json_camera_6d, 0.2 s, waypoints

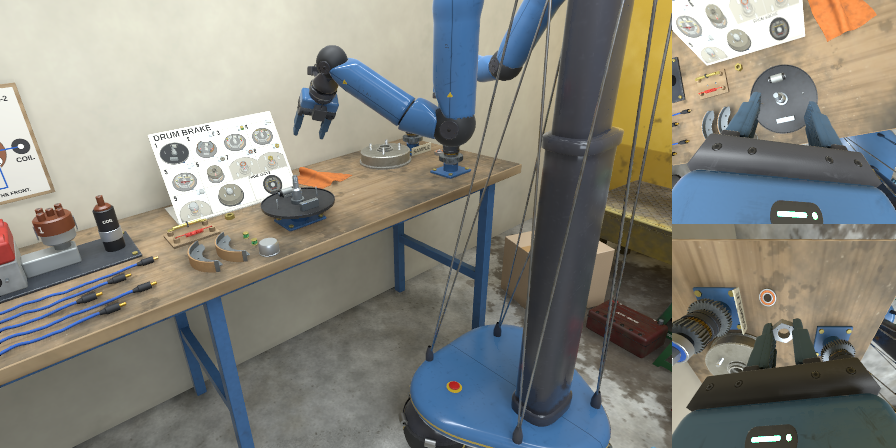R 427 -414 1753, 8 90 43, 72 25 -65, 26. L -74 -255 1238, -29 57 77, 95 8 29, 62. Base. Camera 569, -8 -90 -43
{"right": {"position": [0.427, -0.414, 1.753], "rotation": [0.693, -0.355, 0.627, 0.717, 0.248, -0.652], "gripper": 0.026}, "left": {"position": [-0.074, -0.255, 1.238], "rotation": [-0.103, -0.818, 0.566, 0.952, 0.084, 0.294], "gripper": 0.062}, "base": [0.000, 0.000, 0.000]}

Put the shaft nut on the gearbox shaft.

{"right": {"position": [0.419, -0.436, 1.748], "rotation": [0.446, -0.412, 0.795, 0.892, 0.128, -0.434], "gripper": 0.000}, "left": {"position": [-0.074, -0.255, 1.238], "rotation": [-0.103, -0.818, 0.566, 0.952, 0.084, 0.294], "gripper": 0.062}, "base": [0.000, 0.000, 0.000]}
